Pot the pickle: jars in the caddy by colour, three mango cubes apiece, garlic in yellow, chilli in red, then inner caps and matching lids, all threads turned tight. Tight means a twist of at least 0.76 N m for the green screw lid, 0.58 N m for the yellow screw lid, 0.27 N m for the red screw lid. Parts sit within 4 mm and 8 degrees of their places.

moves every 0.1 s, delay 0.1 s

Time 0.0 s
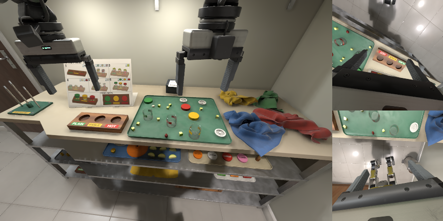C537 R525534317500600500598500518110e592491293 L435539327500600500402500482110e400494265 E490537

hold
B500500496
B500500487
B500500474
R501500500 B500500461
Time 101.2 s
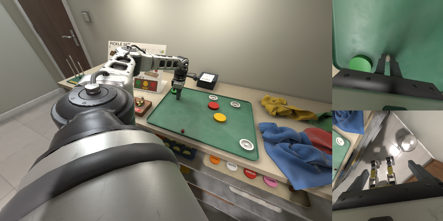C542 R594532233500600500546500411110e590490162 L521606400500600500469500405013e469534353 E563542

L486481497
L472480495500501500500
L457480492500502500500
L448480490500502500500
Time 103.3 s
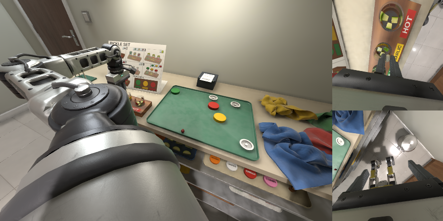C542 R594532233500600500546500411110e591490162 L443589385500600500459500409013e415533319 E563542

L501501500
L501502500500500500517
L500502500
hold
hold
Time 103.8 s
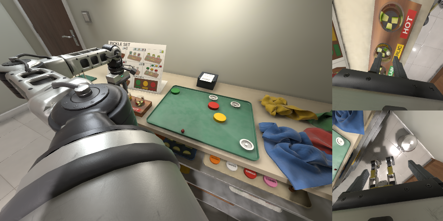C542 R594532233500600500546500411110e591490162 L443590385500600500459500409030e415533319 E563542

L501499500
L504495498500502500500
L509491495500505500500
L523491486499511499500
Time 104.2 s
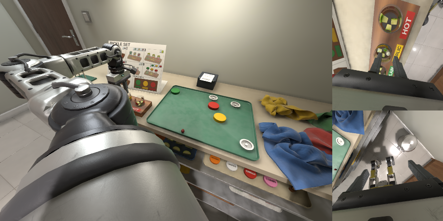C542 R594532233500600500546500411110e591490162 L444589385500600500457500410030e415532319 E563542

L538493478499518498495
L547496472499523498500e502501503
L551499469498526498500e504504506
L554501468497528498500e508504512
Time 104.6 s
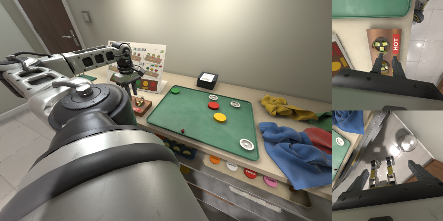C542 R594532233500600500546500411110e591490163 L461586375502600499434501425025e415531319 E563542

L554502468497529498500e512499518
Re498500500 L553503468497530498500e516499522
L553504467496530498500e520500525
L553505468496530498500e526497529
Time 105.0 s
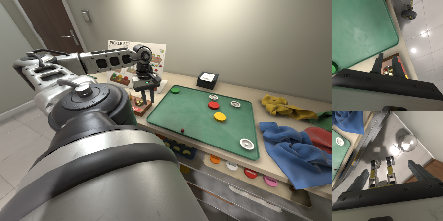C542 R594532233500600500546500411110e590490163 L484587361503600494408500460025e420532326 E563542

L552507468496530499500e533497532
L551508467496529499500e538498532
L550510468496527500500
L548513469496525500500
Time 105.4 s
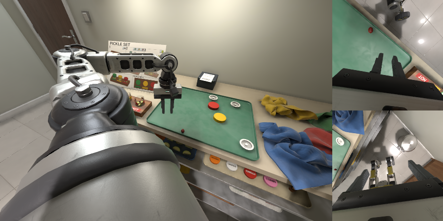C542 R594532233500600500546500411110e590490162 L506590347499599487400500503025e433531339 E563542

L543516472497522500500
L529516480498516500500
L515514489498509500500
L505508496499504499500
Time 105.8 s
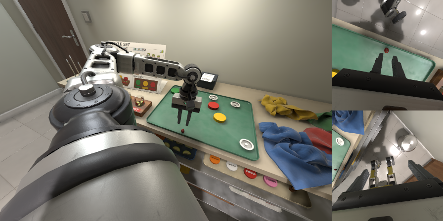C542 R594532233500600500546500411110e590490162 L521596337494599484405499531025e452531350 E563542

hold
hold
hold
hold
L499504499
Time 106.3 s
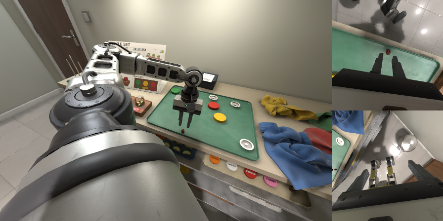C542 R594532233500600500546500411110e590490162 L522598337495599484406500533025e454531350 E563542

L499509498500499501500
L499514498
L499515498500499500500
L499514498
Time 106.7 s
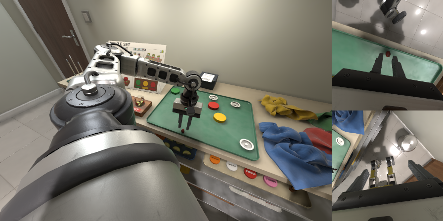C542 R594532233500600500546500411110e590490162 L522602336494598484405500532025e455532350 E563542

L499510498
L500506500
hold
L500500500
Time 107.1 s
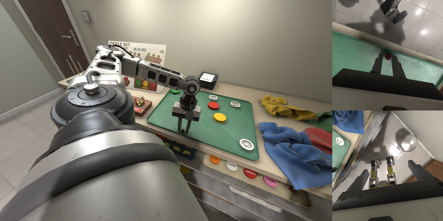C542 R594532233500600500546500411110e590490162 L522606336494598484405500532025e455532350 E563542

L500500500500500500486
L500500500
hold
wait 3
L500493500500499500500
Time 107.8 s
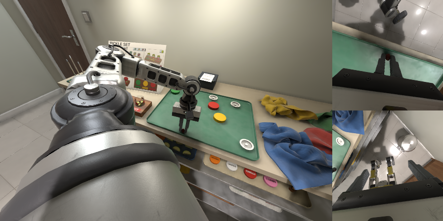C542 R594532233500600500546500411110e590490162 L522606336494598484405500532014e455532350 E563542

L497486502500497500500
L487482509500491500500
L476481516500484500500
L466482523500476500500
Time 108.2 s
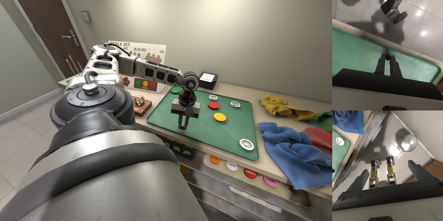C542 R594532233500600500546500411110e590490162 L519601337495599483403500526014e451531349 E563542

L460483528500471500500e454499474
Re500502500 L459485529500470500500e457503471
L460487528500470500500
L461488528500469500500
